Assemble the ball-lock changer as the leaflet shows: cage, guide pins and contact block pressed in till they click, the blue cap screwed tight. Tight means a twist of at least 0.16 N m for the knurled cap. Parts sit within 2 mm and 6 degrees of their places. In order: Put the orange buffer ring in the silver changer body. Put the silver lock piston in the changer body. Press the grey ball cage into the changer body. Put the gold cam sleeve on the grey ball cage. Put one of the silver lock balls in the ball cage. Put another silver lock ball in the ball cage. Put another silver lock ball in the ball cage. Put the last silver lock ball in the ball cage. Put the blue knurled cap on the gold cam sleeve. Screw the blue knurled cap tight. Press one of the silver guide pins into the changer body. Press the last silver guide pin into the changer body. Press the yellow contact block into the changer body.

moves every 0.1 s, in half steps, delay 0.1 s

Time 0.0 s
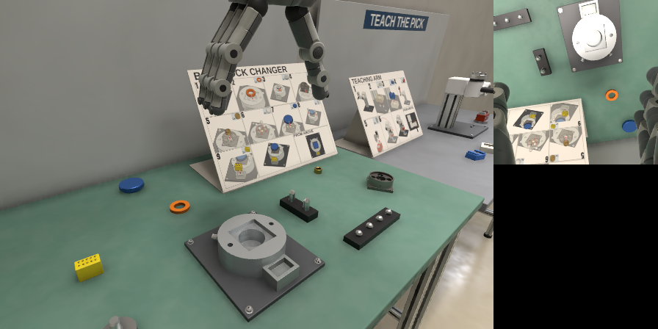C525 R510520353500600500408500461152t500408676i530590678m500590678r470590678e559408278

hold
Ri500503499r500503499
Ri500513494r500513494
Ri500520490r500520490
Ri500527483r500527483
Ri500521485r500521485
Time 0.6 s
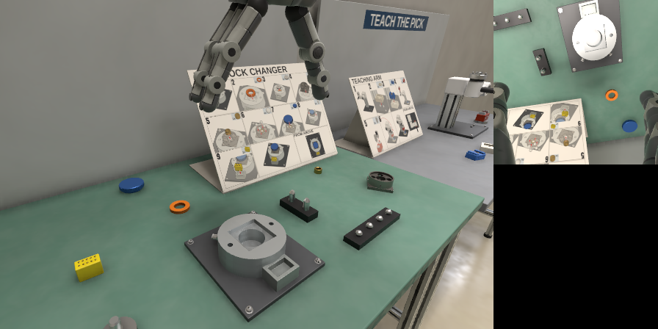C525 R510520353500600500408500461152t500408676i530606671m500590678r470606671e560408278

Ri500514489r500514489
Ri500507494r500507494
hold
Rt500501500m500499500
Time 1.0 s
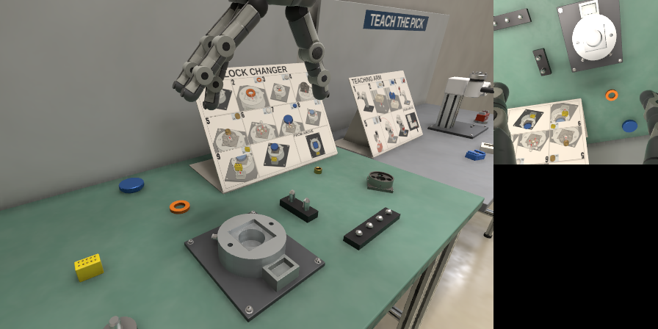C525 R510520353500600500408500461152t500407676i530624658m500590678r470624658e559408278

R492508503500502500500t500509500m500491500
R481522510500504500500t500512500m500488500
R467540516500504500500t500511499m500489499
R456554520500506500500t500509499m500490499
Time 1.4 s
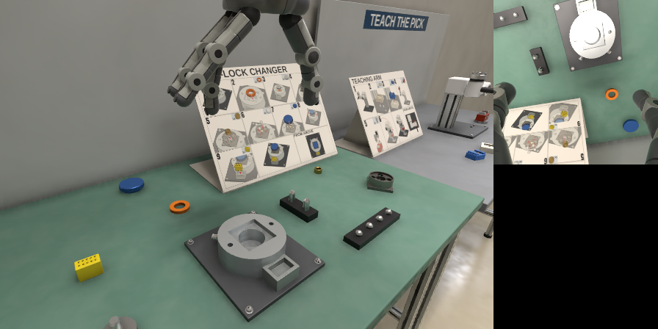C525 R508523355500600500407500463139t500417676i530624657m500579679r470624657e558410280

R449558521500508500500t500507500m500489500
R448560523501508501500t500507500m500488500
R448562523501508501500t500507500m500488500
R448562523501510501500t500507500m500488500
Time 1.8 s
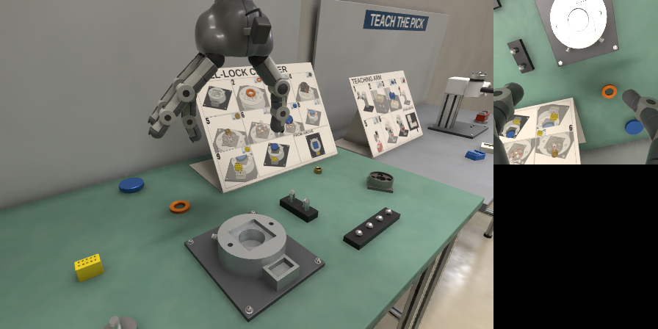C525 R496536360500600500405500469116t500426676i530624657m500566678r470624657e550418290

R446562524501508501500t500508500m500488500
R448560523501508501500t500508499m500488500
R448560523501508501500t500509500m500488497
R448562523501508501500t500509500m500488492
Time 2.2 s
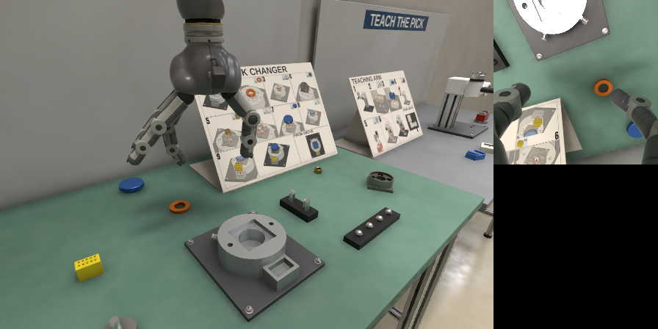C525 R485550365501600499403500475093t500435676i530624657m500551678r470624657e540430298

R446562524501508501500t500510500m500487486
R448560526501510501500t500510500m500490486
R449560524501508501500t500510500m500496493
R452562521501508501500t500510496m500498496
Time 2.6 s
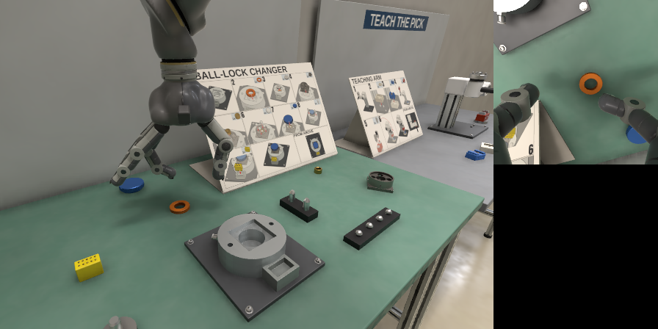C525 R473564370501600499402501482066t500445676i530624657m500535663r470624657e530445305

R461556516t500512490
R479544511503502503500t500512485
R492526506t500510489m500499499
Rt500508499i500497503m500492496r500497503
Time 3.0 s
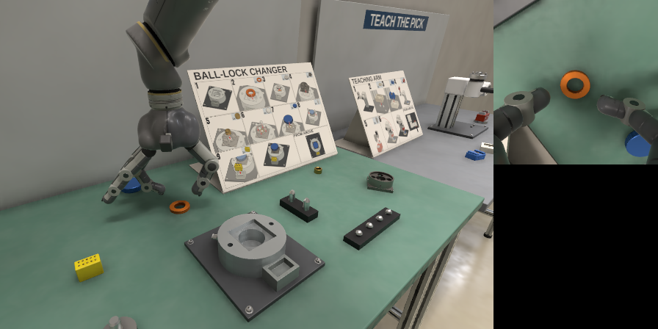C525 R466575373501600500401501486050t500460665i530624657m500534661r470624657e524459308

R499502499t500496504i500501500m500501500r500501500
R501500499500500500500t500499499
Rt500501495i500500499m500500501r500500499
Rt500501494m500502500
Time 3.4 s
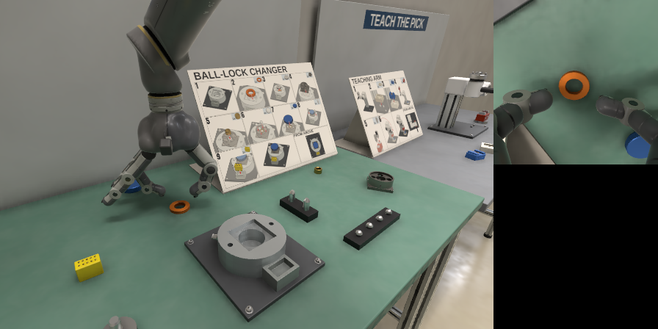C525 R466576373500600500401500486047t500463663i530624657m500533660r470624657e524460309

R500512500t500500497i500502498m500501500r500502498
R500528500t500500498i500503497r500503497
R500536500i500503497r500503497
R500534503i500505496r500505496
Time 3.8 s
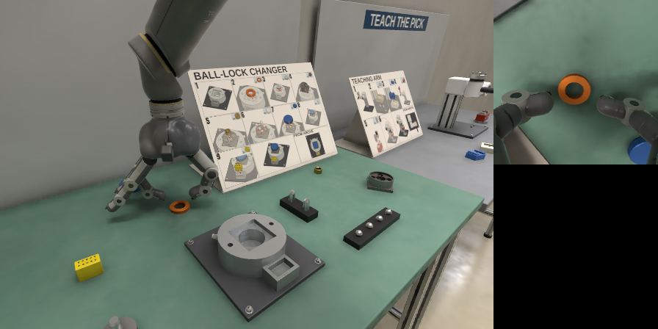C525 R466580373500600500401500486046t500464658i530621661m500534660r470621661e523462309

R500524500i500505496r500505496
R500512500
R500502500
hold
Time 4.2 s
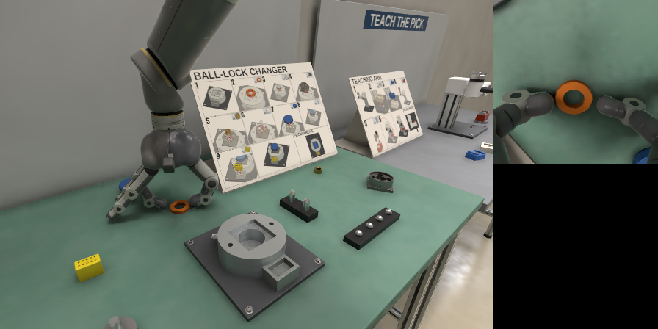C525 R466584374500600500401500486046t500464658i530624658m500534660r470624658e523465310

hold
R500500500t500504500m500495500
Rt500509500
Rm500495500
Rt500505500m500495500
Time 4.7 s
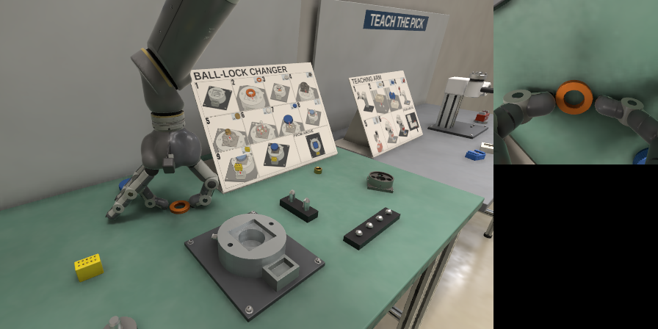C525 R466584374500600500401500486040t500467658i530625657m500530660r470625657e523465310

Rt500499500m500499500
Rt500500499i500498501m500495498r500498501
Rt500501498i500495504r500495504
Rt500503498i500493506m500495498r500493506
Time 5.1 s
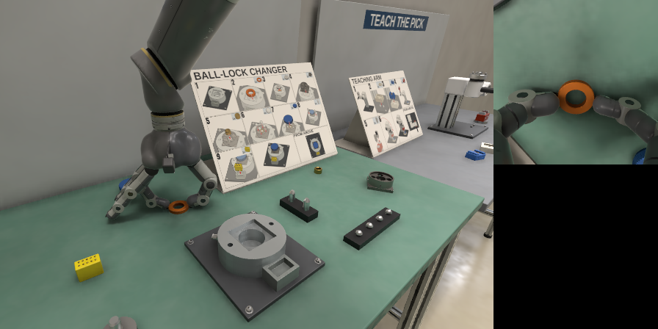C525 R466584374500600500401500486035t500470658i530624658m500528660r470624658e523465310

R500496500i500493506m500496499r500493506
R501480499500502500500i500492506r500492506
R505458497500504500500t500504499i500494505m500495499r500494505
R513434488500506500500i500493505m500494498r500493505
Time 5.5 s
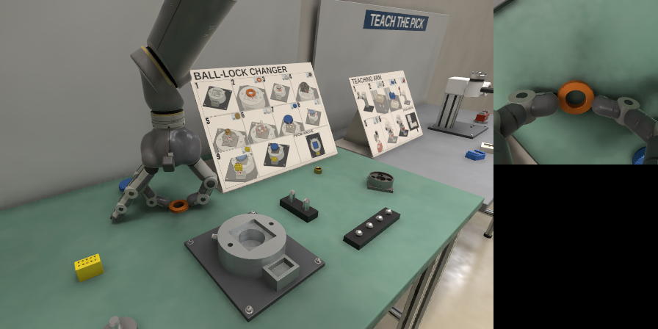C525 R466582373500600500401500486034t500470657i530616664m500528660r470616664e523464310

R526424477500508500500
R546434458500512500500t500505498i500497502m500492497r500497502
R565454442499514499500t500506498i500496503m500491497r500496503
R574476435499514499500i500495503r500495503
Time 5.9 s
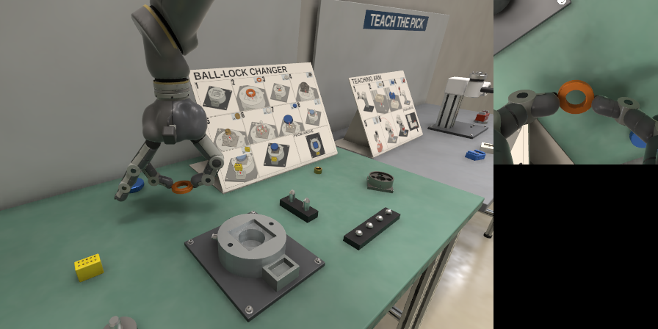C525 R472568368500600501400500493034t500470658i530609669m500528660r470609669e528447305

R577494432499514499500i500497502r500497502
R578500427499516499500
R576500429499514499500i500499501r500499501
R573502433499512499500
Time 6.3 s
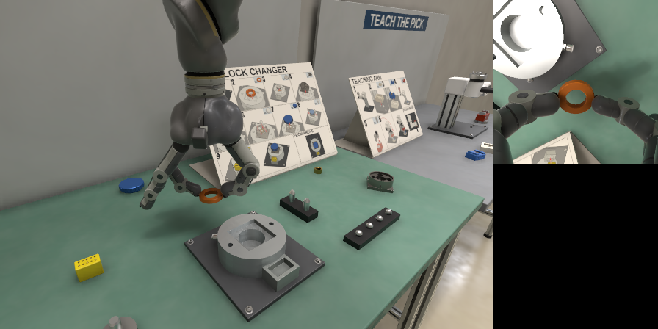C525 R489565353500600501400499504034t500471658i530606672m500528660r470606672e537430296

R565506442499510499500i500500499r500500499
R546512460499506499500i500503498r500503498
R527514476
R511510488
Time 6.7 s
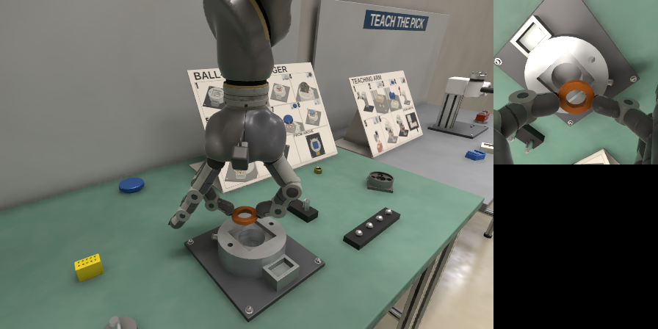C525 R502566341499600501401499512034t500471658i530603673m500528660r470603673e543422291

hold
hold
hold
R501514501
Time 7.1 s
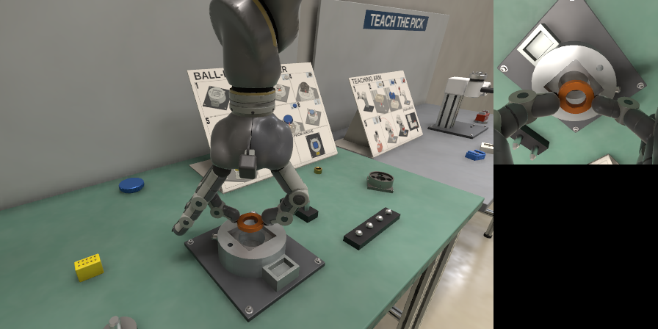C525 R504568339500600500401500512034t500471658i530606672m500528660r470606672e543422290

R503526500
R501526501
R500520500
R500512500
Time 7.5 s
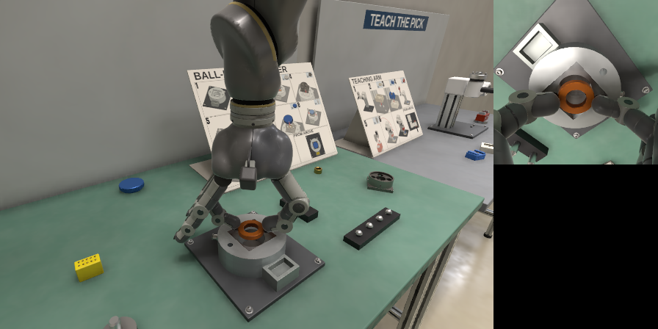C525 R504572339500600500401500512034t500471658i530606672m500528660r470606672e542424293

R501508499
R501504499
R500502500e494502498
Re494500498
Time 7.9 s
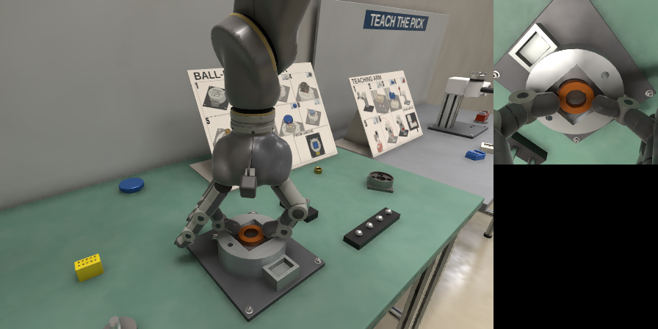C525 R504574339500600500401500512034t500471658i530606672m500528660r470606672e541425294

R500500500
hold
hold
R501498499
hold
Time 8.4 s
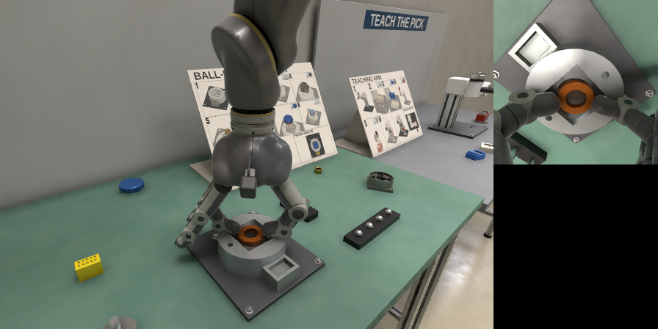C525 R504574339500600500401500512034t500471658i530606672m500528660r470606672e540425293

R501500499
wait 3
Rt500503499i500501499m500495498r500501499
Rt500501500i500501500m500499500r500501500
Rt500498500i500501500m500502500r500501500
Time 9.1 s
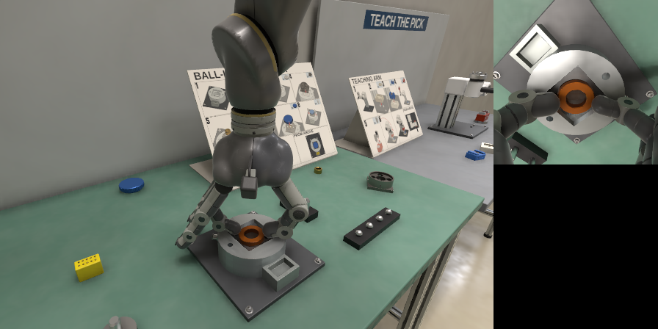C525 R504574339500600500401500512034t500471658i530605672m500528660r470605672e540425293

hold
Ri500502499r500502499
Ri500506496r500506496
Ri500507495r500507495
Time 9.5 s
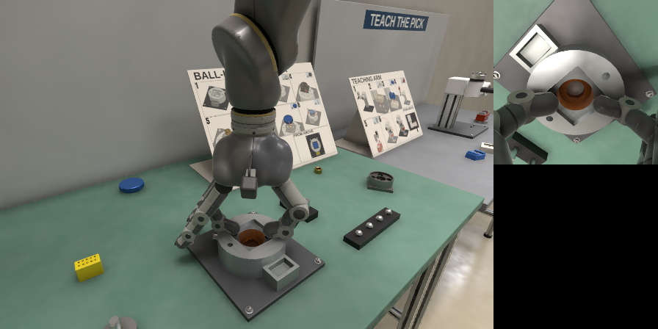C525 R504574339500600500401500512037t500469658i530607671m500529660r470607671e540425293

hold
hold
R496486496500502500500t500505500i500514488m500495500r500514488
R488472489i500514488r500514488
R467474471500502500500m500495500
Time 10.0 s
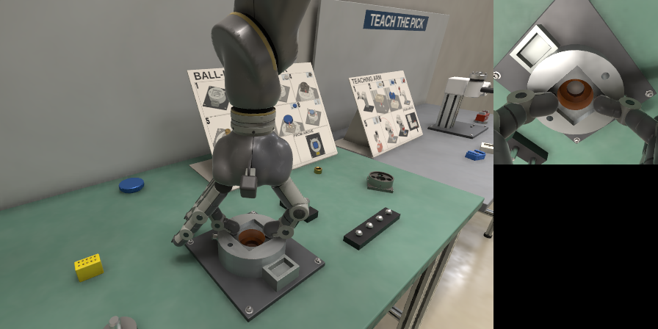C525 R504573339500600500401500512036t500470658i530612667m500529660r470612667e541424292

R446484455500502500500t500503500m500495500
R432492445500504500500m500495500
R426496439500504500500t500503500
R425498436500504500500t500503500
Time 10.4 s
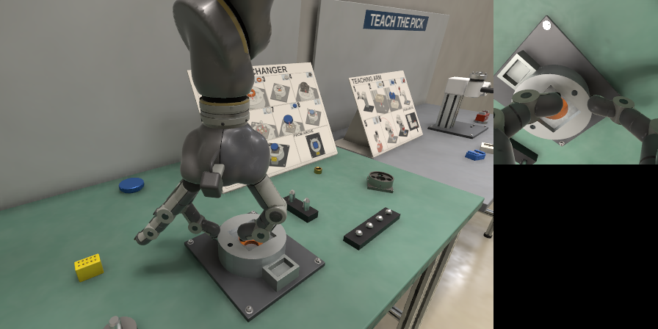C525 R493569330500600500401500515025t500474658i530619662m500522660r470619662e536422286

R427500438499506499500t500500499m500497499
R426500439t500503498i500503497m500492497r500503498
R426500439499504501500t500500499i500506495m500498499r500506495
R433502443500504503500t500502501m500502501r500505496
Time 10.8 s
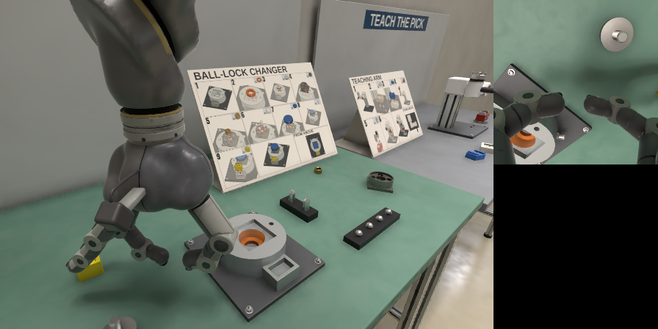C525 R477569316501600500402501518018t500476657i530618662m500518659r470619662e527423278

R440506450501504501500t500501501i500507493r500503497
R457512464500502500500i500503497m500503501
R476514479i500502498
R491508492i500503498r500501499
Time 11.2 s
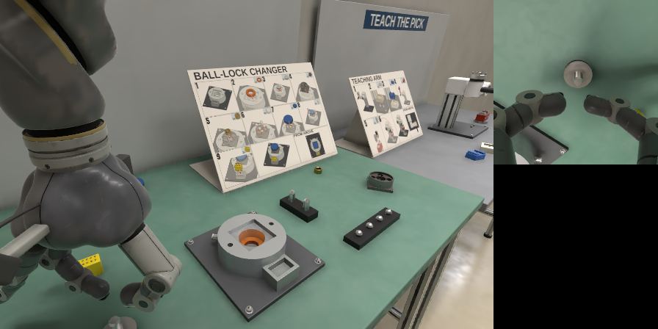C525 R464570305500600500402500521018t500477658i530622659m500519660r470624658e520426273

Ri500504496
R500500500i500502498
hold
R500502500
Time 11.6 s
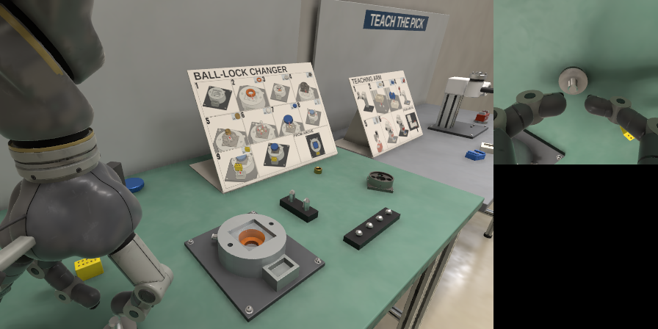C525 R462571304500600500402500521019t500478658i530625657m500520660r470625657e519427273

R501514499
R504526498
R503528500
R501522501
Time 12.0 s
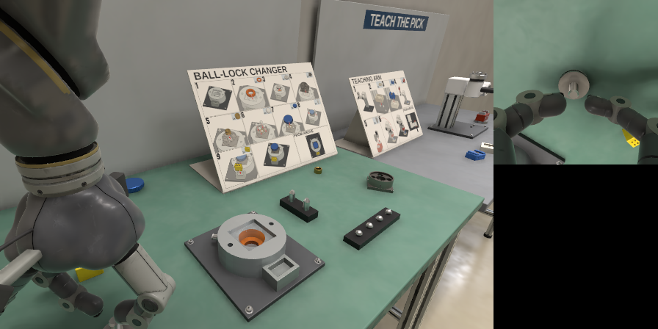C525 R463575303500600500402500521019t500478658i530625657m500520660r470625657e518429274

R500514500
R500506500
hold
hold
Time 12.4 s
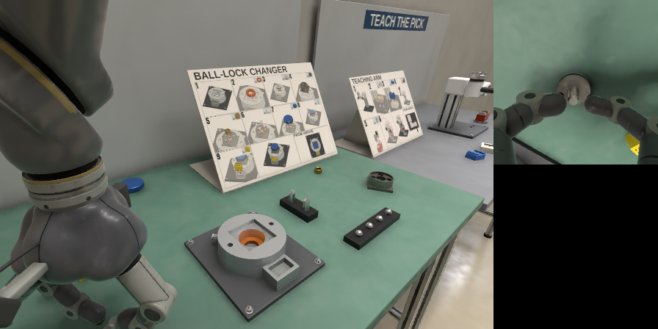C525 R463578303500600500402500521019t500478658i530625657m500520660r470625657e516431275

R500500500t500505500m500495500
hold
Rt500505500m500495500
Rt500504500m500495500
Rt500503500m500495500
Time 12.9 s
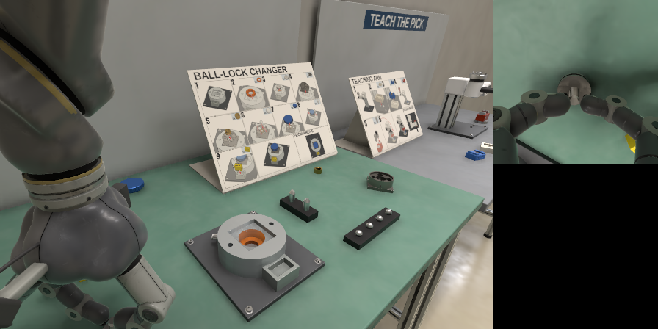C525 R463578303500600500402500521009t500482658i530625657m500515660r470625657e516431275

Rt500499500m500495500
Rt500501499i500499501m500497498r500499501
Rt500502498i500495504m500496497r500496504
Rt500504498i500494505m500495497r500493506
Ri500494505r500494505
R501490501t500504498i500494505
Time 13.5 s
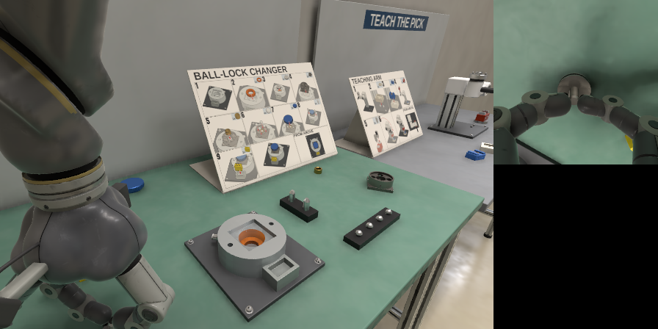C525 R463578303500600500402500521006t500483658i530621660m500512660r470621660e516431275

R501470501t500505498i500493505m500494497r500496503
R510448506i500494504m500493497r500495504
R525432520t500506497i500495504m500492496r500494504
R545436540i500495503m500491496r500495503
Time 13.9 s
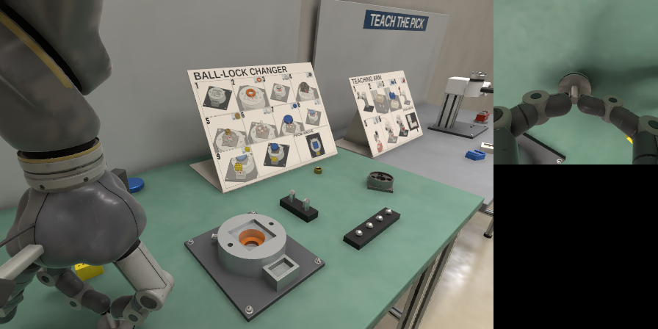C525 R464572304500600500402500521005t500483658i530613666m500512660r470616665e519427273

R564456557t500507497i500495503m500490495r500496503e547470510
R576478565t500507496m500489494r500494504e542480519
R579492568t500508495i500495503m500488493r500494504e540490527
R581498569
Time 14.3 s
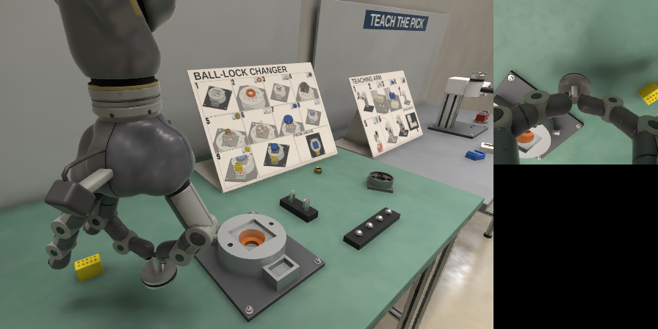C525 R477561315500600500402500521005t500484659i530607670m500512661r470610669e530419275

R579500570t500509495i500494503m500486492r500497502
R578502566i500495503r500497502
R573504562t500510494i500495503m500485491r500497502
R560508550i500495502r500497501
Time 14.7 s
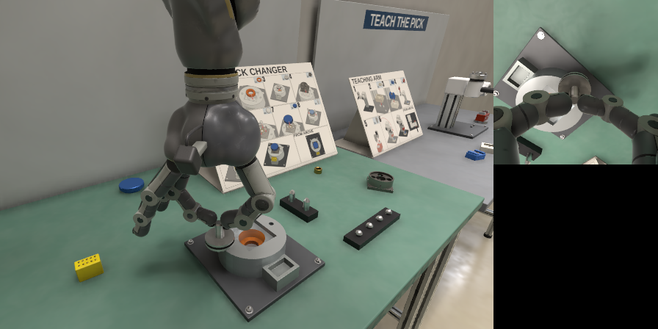C525 R494562331500600500402500520005t500484659i530602673m500512661r470604672e539419283

R539514535
R521512519i500497501r500498501
R507506507i500498501r500495502
hold
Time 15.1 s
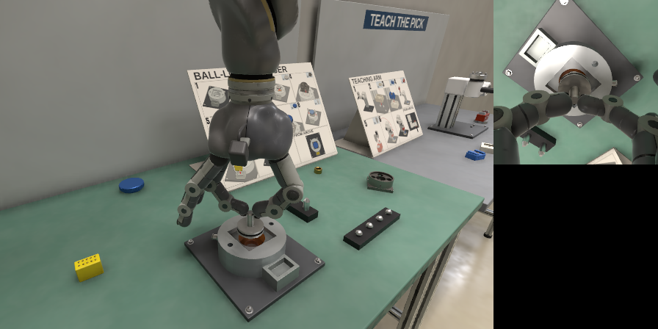C525 R504564339500600500402500521005t500484659i530596675m500512661r470601674e543420288

hold
R500504500r500498501
R501510499
R501512499
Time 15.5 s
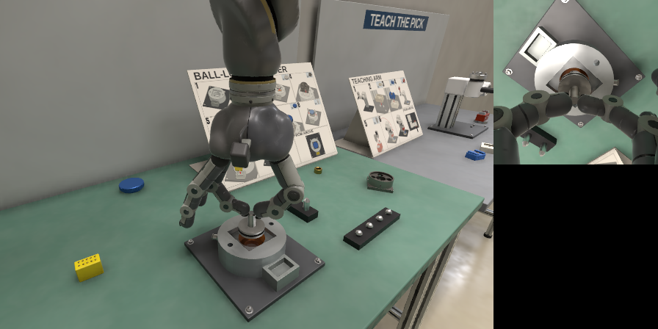C525 R504565339500600500402500521005t500484659i530595676m500512661r470596676e542420288

R500512500
R500510500
R500506500
R500506500
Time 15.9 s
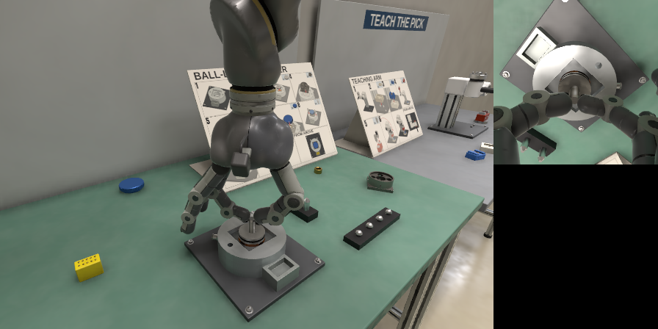C525 R504567339500600500402500521005t500484659i530595676m500512661r470595676e541422289

R500508500
R500506500
hold
hold
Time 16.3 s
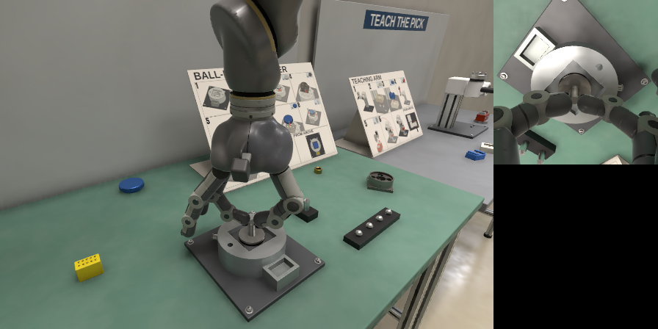C525 R504569339500600500402500521005t500484659i530595676m500512661r470595676e541422290

R500508500
R500514500
R500512500
R500508500
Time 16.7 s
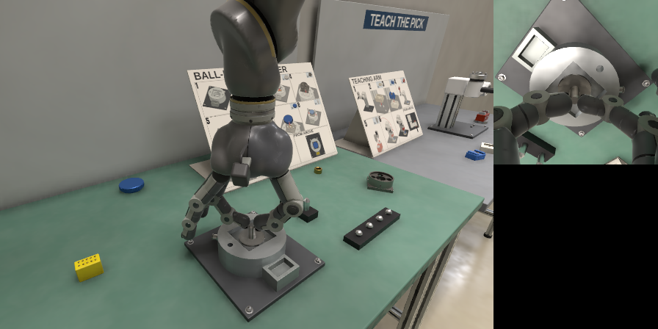C525 R504571339500600500402500521005t500484659i530595676m500512661r470595676e540423291

hold
hold
hold
Rt500508496m500488494
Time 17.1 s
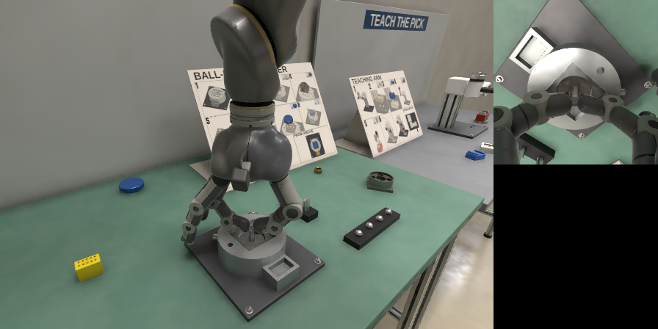C525 R504572339500600500402500521005t500484659i530595676m500512661r470595676e540424291

Rt500503499m500496498
Rt500499500m500501500
Rt500497500m500502500
Rt500496500m500504500
Rt500495500i500502499m500506500r500502499
Rt500488500i500515492m500513499r500515492
Rt500482500i500517491m500519499r500517491
Rt500482506i500516490m500523510r500516490
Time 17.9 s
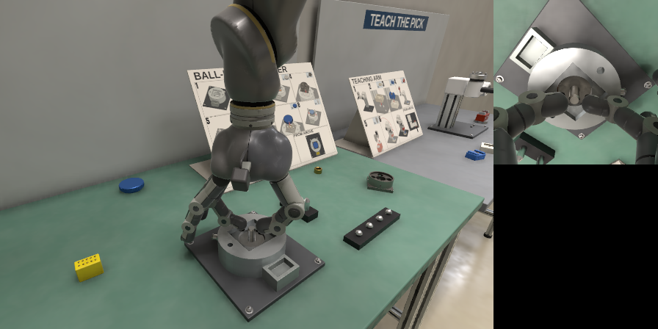C525 R504572339500600500402500521018t500478659i530599674m500519660r470599674e540424291

Rt500485509i500515489r500515489
Ri500513490r500512490
Rm500506504r500509493
Ri500505496m500505503r500505496
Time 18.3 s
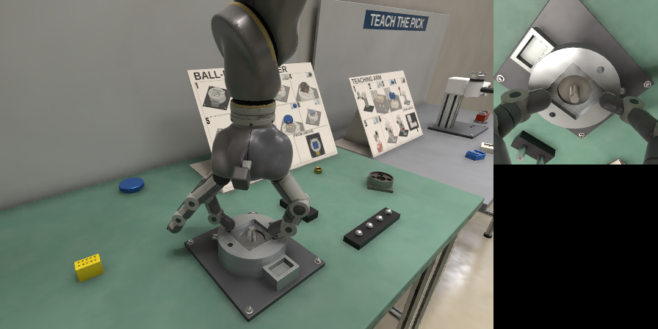C525 R504571339500600500402500521055t500459666i530620661m500538668r470620661e540424291

Rt500495502m500505503
Rt500496500m500505503
Rt500497498
Rt500499497m500506502
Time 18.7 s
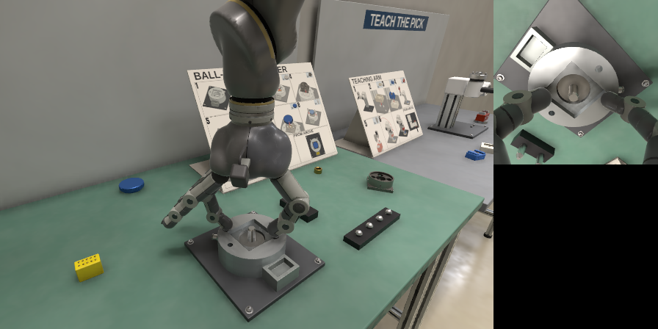C525 R504571339500600500402500521057t500459667i530624657m500540670r470624657e540423291

Rt500499499
Rt500499502
Rm500506502
R503506500t500499503
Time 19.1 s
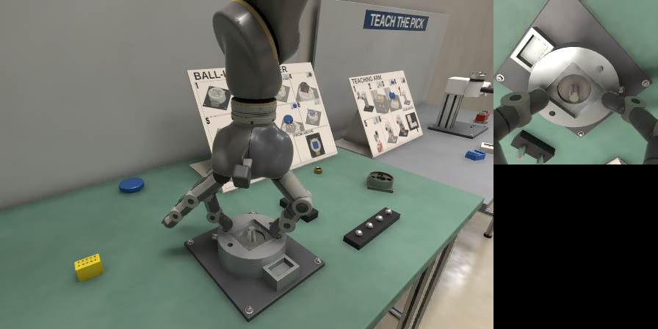C525 R504571339499600500402499521060t500457666i530624657m500540670r470624657e541423291

R506494502499504499500m500506502
R515484510499508499500m500506502
R539482529500516500500m500501500
R562488544500528500500m500497499
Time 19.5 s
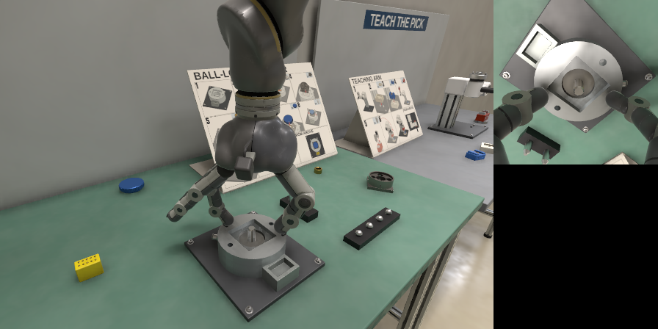C525 R506568341500600500403500525067t500456669i530624657m500546672r470624657e542422291

R576494556500538500500m500496499
R580498560500544500500
R580500558499546499500m500498499
R581500559499550499500
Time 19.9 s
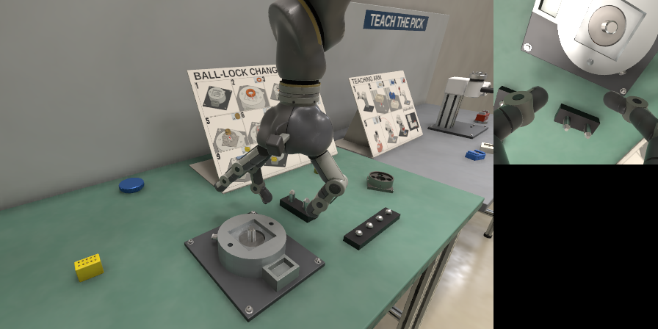C525 R523567353500600500415500553063t500456669i530624657m500543671r470624657e548422294

R581502559500552500500
R581500559501554499500
R581500559501556499500
R580500558500556500500e511520526
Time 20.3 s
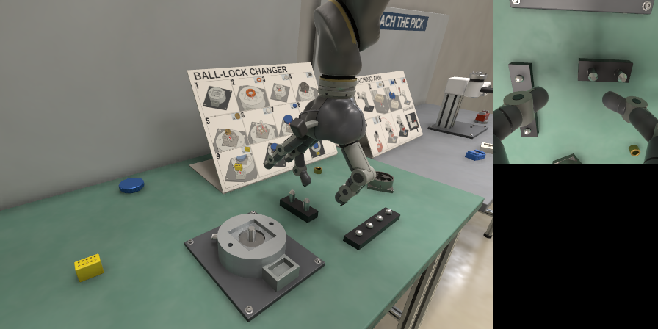C525 R541567367500600499444501583062t500456669i530624657m500542671r470624658e553425300

R581500559500556500500
R580500560503556500500
R581500559503554500500
R581500559500550500500
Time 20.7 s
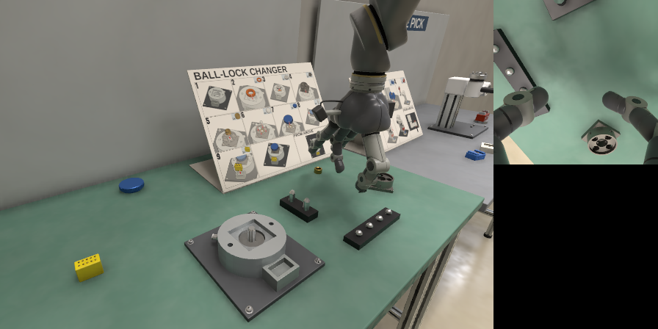C525 R557567379500600500479500598062t500456669i530624657m500542671r470624658e556431307

R581502559500548500500
R580504558501546499500
R574510552501538499500
R564518546501530501500
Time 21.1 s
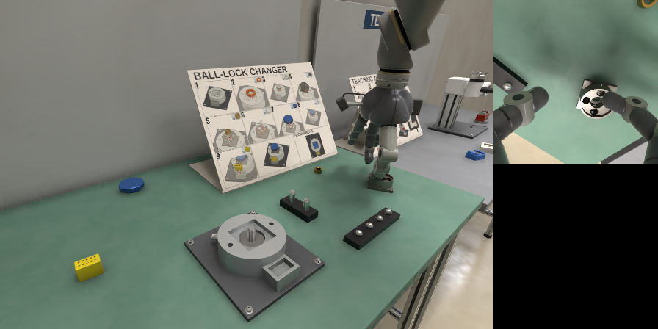C525 R577568393500600499521501598062t500456669i530624657m500542671r470624658e561439315

R542526532501522501500
R522528517501512499500
R507518504501504499500
hold
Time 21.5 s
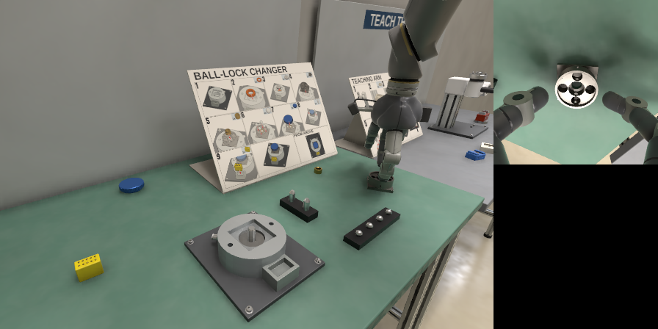C525 R585574399500600499535501594062t500456669i530624657m500542671r470624658e565448321

R500498500
hold
R499502501
R501514501
